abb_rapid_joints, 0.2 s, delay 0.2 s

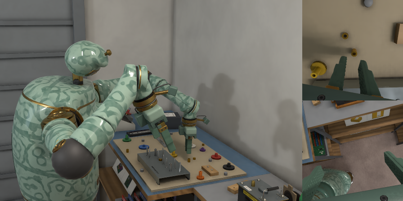R joints 112 75 -61 131 146 -122 81, 399 -293 316, 39 14 -91, 34 -94 0, 110. L joints 112 42 -115 94 123 -86 79, 536 243 71, 0 0 -100, 9 -100 0, 23. Torso joints 269. Base. Camera 361 -1271 680, 0 97 -24, 100 0 0
T_ROB_R: MoveAbsJ [111.8,74.8,-61.1,130.8,146.0,-122.3,81.3], vmax, fine, tool0;
T_ROB_R: g_MoveTo 110.0;
T_ROB_L: MoveAbsJ [111.5,42.0,-114.8,93.7,122.6,-86.2,79.1], vmax, fine, tool0;
T_ROB_L: g_MoveTo 22.6;
Set_torso [269.3];
Set_base [0.0,0.0,0.0];

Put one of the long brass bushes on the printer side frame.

T_ROB_L: MoveAbsJ [110.6,41.8,-114.7,93.2,121.4,-85.2,78.7], vmax, fine, tool0;
Set_base [-0.1,0.2,0.0];
